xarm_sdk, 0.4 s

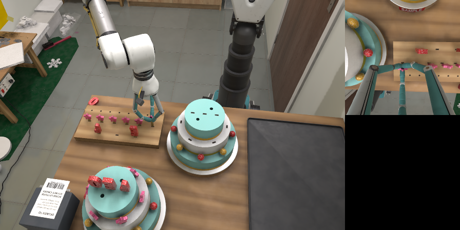R 531 -277 898, 6 2 -100, -37 -93 -4, 3, tips 0 -7 199, 5 1 199, -10 5 200. Base. Camera 1036 -24 1638, -58 -19 -79, -27 96 -4
arm.set_servo_cartesian([531.0, -277.4, 897.6, -177.7, -2.8, -21.8])
arm.set_gripper_position(16)
arm.move_thumb(0.0, -7.4, 199.0)
arm.move_index(5.2, 1.4, 199.0)
arm.move_middle(-9.9, 5.4, 199.6)
base.move(0.0, 0.0, 0.0)

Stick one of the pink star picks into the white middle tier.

arm.set_servo_cartesian([502.6, -231.2, 969.5, -172.9, -7.7, -10.2])
arm.set_gripper_position(0)
arm.move_thumb(0.0, -2.3, 197.3)
arm.move_index(-3.3, -2.0, 196.1)
arm.move_middle(0.4, -0.8, 195.8)
base.move(0.0, -0.1, 0.0)
